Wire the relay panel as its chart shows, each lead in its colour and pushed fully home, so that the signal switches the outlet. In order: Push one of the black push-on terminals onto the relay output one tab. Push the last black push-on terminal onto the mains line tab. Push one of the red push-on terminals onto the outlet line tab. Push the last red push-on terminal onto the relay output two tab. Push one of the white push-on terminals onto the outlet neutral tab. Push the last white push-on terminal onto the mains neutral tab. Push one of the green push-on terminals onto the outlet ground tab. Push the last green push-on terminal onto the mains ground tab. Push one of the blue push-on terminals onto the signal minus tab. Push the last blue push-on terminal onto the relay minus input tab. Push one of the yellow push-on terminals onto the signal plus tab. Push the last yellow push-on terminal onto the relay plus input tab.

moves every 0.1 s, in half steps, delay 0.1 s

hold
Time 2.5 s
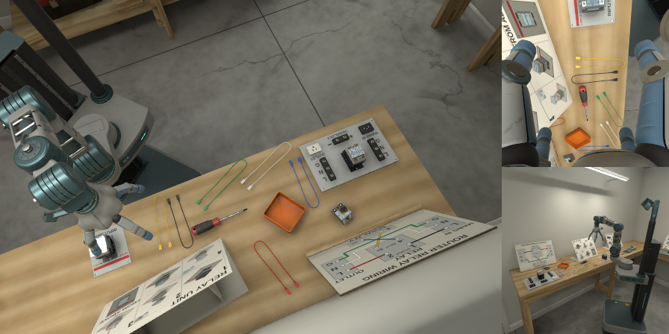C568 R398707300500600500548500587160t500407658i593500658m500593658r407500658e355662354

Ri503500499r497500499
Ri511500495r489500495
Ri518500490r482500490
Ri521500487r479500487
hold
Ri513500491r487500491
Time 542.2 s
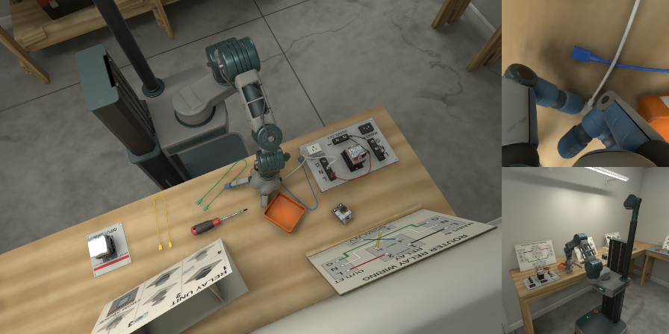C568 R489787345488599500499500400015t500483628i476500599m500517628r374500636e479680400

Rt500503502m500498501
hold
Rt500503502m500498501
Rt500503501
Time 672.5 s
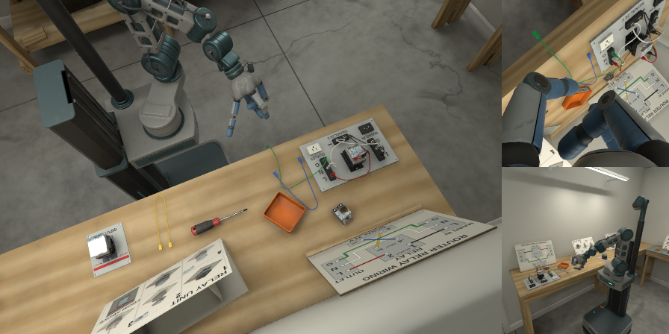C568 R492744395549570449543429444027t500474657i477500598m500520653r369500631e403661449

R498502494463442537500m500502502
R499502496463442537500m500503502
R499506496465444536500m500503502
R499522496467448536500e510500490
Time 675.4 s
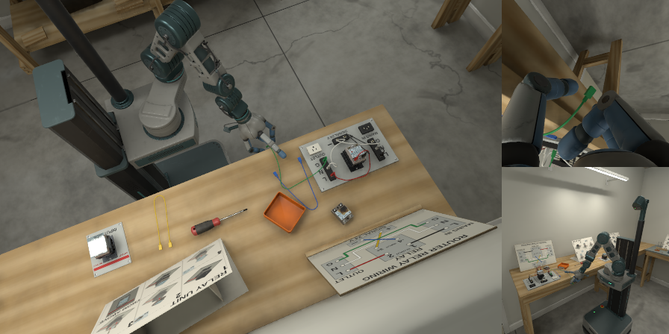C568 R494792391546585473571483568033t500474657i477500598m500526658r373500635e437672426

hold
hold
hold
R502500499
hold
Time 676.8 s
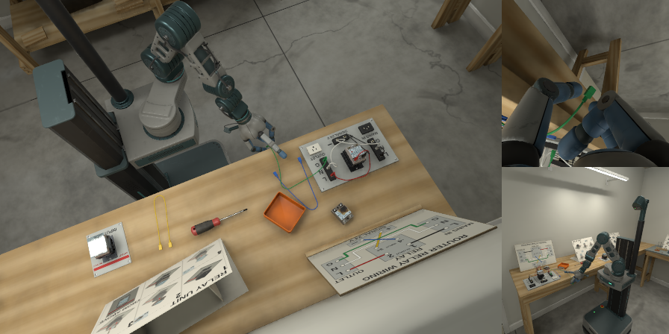C568 R494792391546585474571482568018t500482659i477500598m500519657r373500635e437673426

Rt500506498m500489496
Rt500503499m500489495
Rt500504499m500489495
Rt500506498m500489495
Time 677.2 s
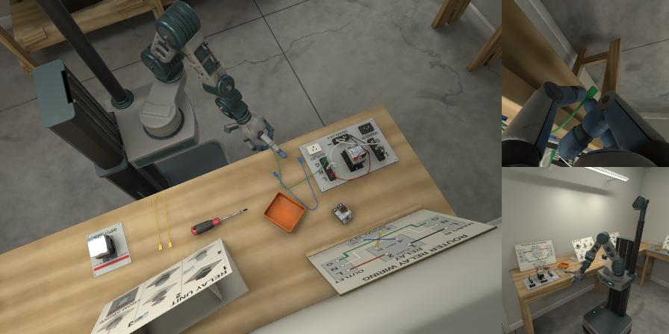C568 R494792391546585474571482568002t500488658i477500598m500510655r373500635e437673426

Rt500508497
Rt500510495
Rt500512494
Rt500513492
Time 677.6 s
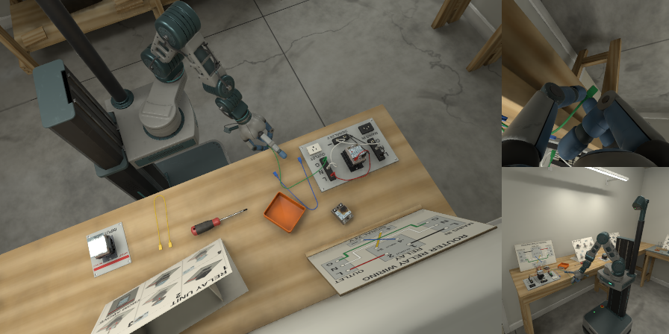C568 R494792391546585474571482568000t500489659i477500598m500508655r373500635e437673426

R500496500
R498490501
R498478504
R498464507
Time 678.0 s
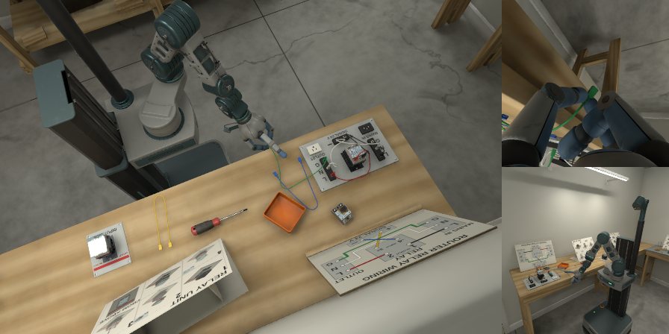C568 R494792391546585474571482568000t500491657i477500598m500510656r373500635e436672426

R498450507
R498438504
R500428500
R503420495
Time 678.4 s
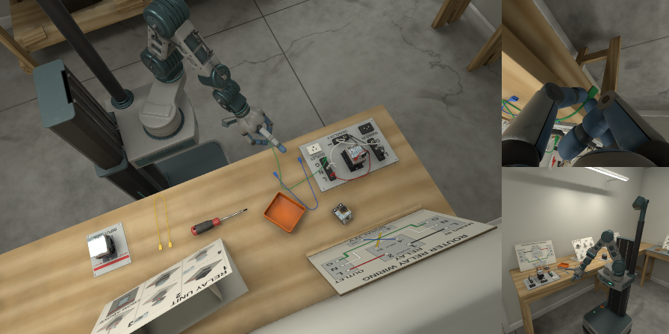C568 R493782392546585474571482568000t500491657i477500598m500510656r373500635e429667432

R510416484496502501500
R516414472488504502500
R523412464483508501500
R525412457478510502500
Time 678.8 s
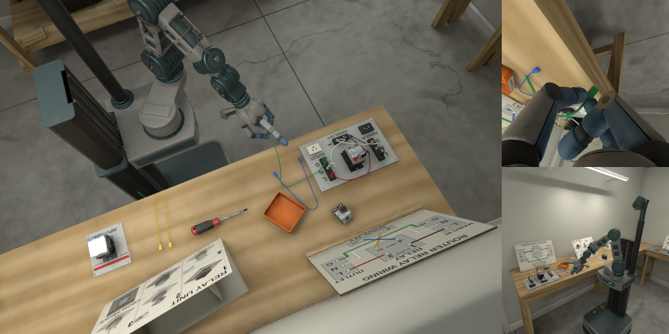C568 R495764389546584470572485568000t500491657i477500598m500510656r373500635e420663439

R527414450477510503500
R529416446478508502500
R531420442482506499500
R533424435486504498500
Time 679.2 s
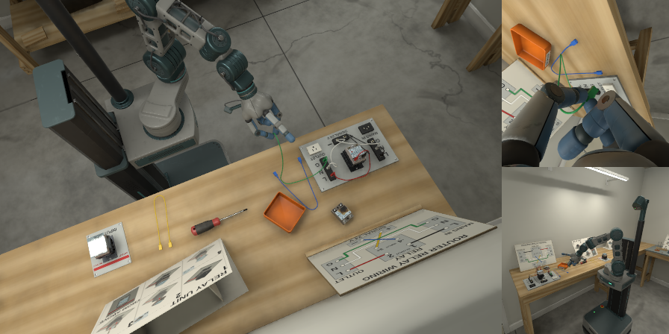C568 R500746378542579455576496565000t500491657i477500598m500510656r373500635e419662442

R534430430489502496500
R534436424491500495500
R533438425492500493500
R531440429493500495500
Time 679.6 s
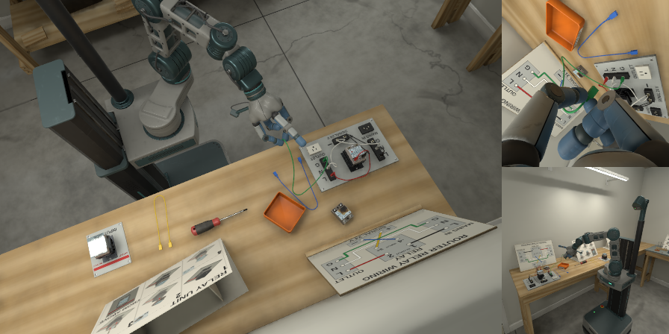C568 R507730364543574448577500563000t500491657i477500598m500510656r373500635e424662439

R525450442495500494500
R516466459496500495500
R510480477
hold
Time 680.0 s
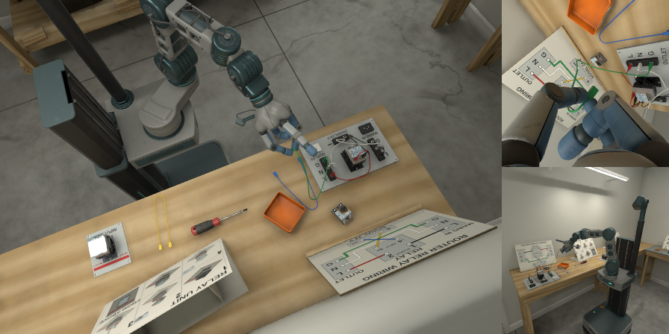C568 R513720351545570445577500563000t500491657i477500598m500510656r373500635e430662435

R502498499499500498500
hold
hold
hold
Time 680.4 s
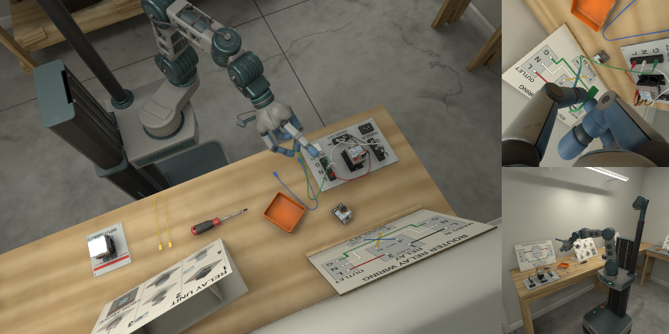C568 R513719350546570445577500563000t500491657i477500598m500510656r373500635e430662434

hold
hold
hold
B501500500
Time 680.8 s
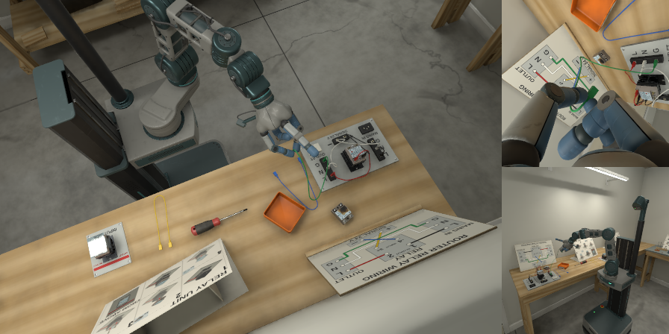C568 R513719350546570445577500563000t500491657i477500598m500510656r373500635e430662434

B506500500
B517500500
B530500500
B542500500
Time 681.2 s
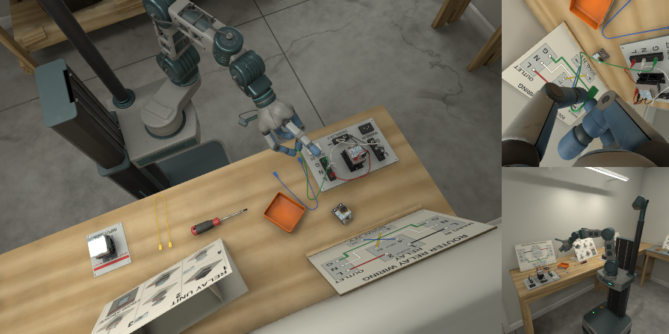C568 R517719352546569445577499563000t500491657i477500598m500510656r373500635e437662437

B551500500
B557500499
B560500499
B561500499
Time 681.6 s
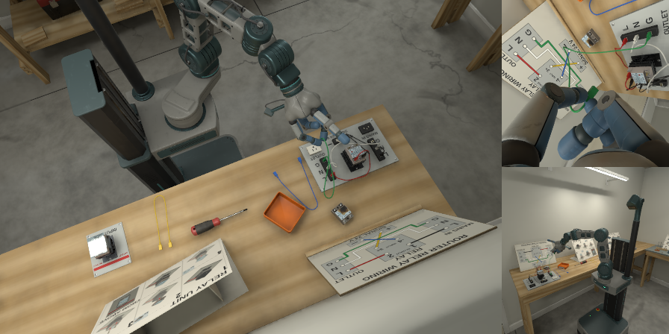C568 R536719360546569445577499563000t500491657i477500598m500510656r373500635e453662443

B558500500
B552500500
B543500500
B532500500
